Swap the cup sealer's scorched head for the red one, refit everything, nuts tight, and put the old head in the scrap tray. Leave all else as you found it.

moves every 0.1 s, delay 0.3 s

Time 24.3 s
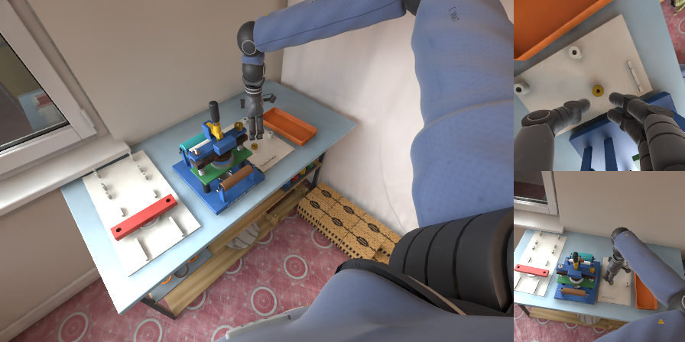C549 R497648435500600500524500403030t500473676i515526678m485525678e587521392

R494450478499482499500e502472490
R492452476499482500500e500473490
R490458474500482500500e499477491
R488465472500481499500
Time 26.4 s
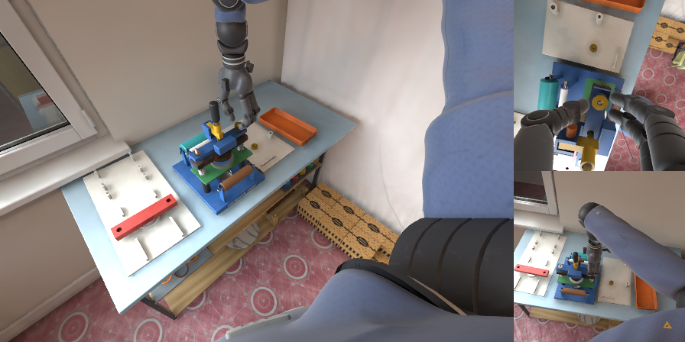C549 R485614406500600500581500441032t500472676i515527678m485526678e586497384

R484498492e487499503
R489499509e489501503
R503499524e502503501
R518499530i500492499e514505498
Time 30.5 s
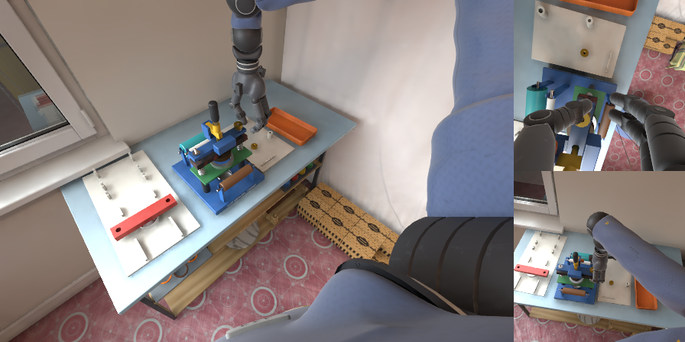C549 R493617407500600499581499441027t500477675i515527678m485527678e593499383

R506498472t500504499
R518499481t500506499e520502494
R525500494
R528499507t500508498
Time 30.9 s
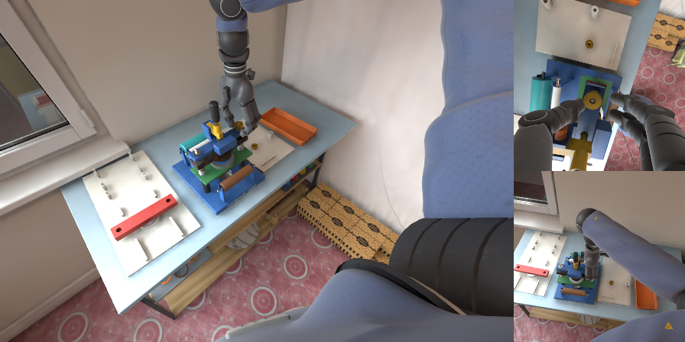C549 R486617400500600500580500441038t500466678i515527678m485527678e588498384

R521500522
R508500528
R492500524t500496501
R481499515t500495501e480497507
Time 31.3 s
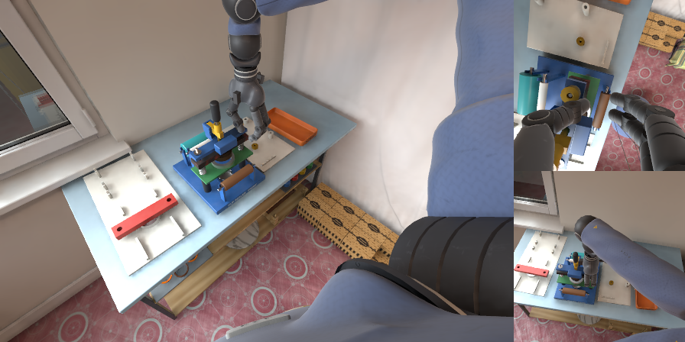C549 R494616398500600500582500442029t500475676i515527678m485527678e597499382

R475498501
R475497488t500494502
R482498475
R492498470
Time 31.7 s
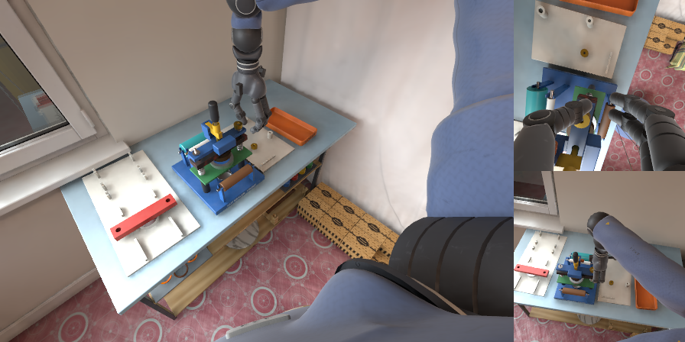C549 R493617407500600499581499441028t500476675i515527678m485527678e593499383

R506498473t500504499
R518499481t500506499e520502494
R525500495t500506499
R527499508t500508498
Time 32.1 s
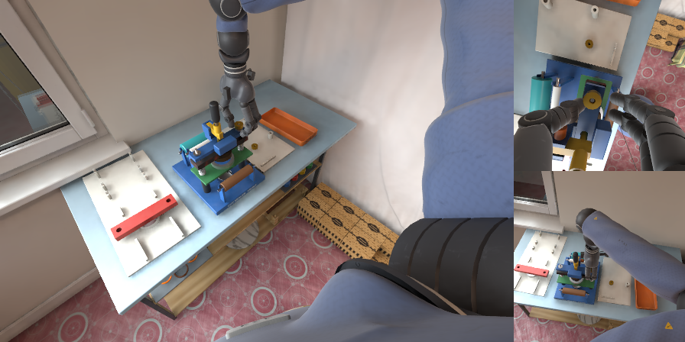C549 R486617400500600500581500441038t500466678i515527678m485527678e588498384

R521500522t500505499
R509500529
R493500524t500495501
R481499514t500494501e480496506
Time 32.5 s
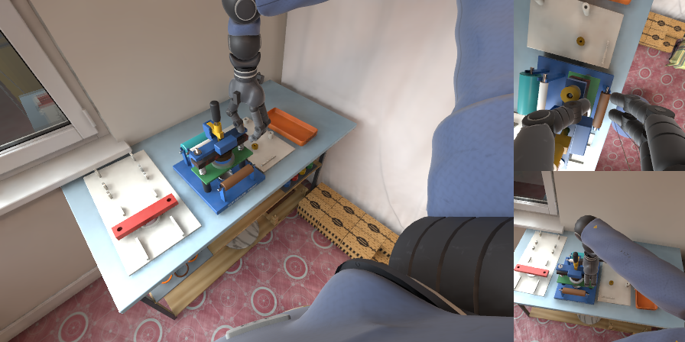C549 R494616398500600500582500442028t500476676i515527678m485527678e597499383

R475498500
R475497488t500495501
R481497476t500498501
R492498471
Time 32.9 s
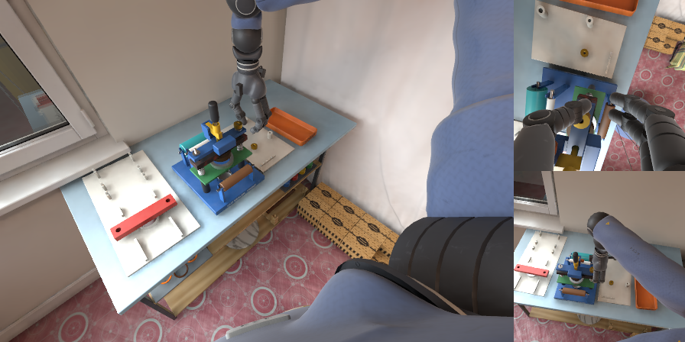C549 R493617407500600499581499441029t500476675i515527678m485527678e593499383

R507498474t500505499
R518499481t500506499
R525499494t500507499e526504493
R528499507e526504492
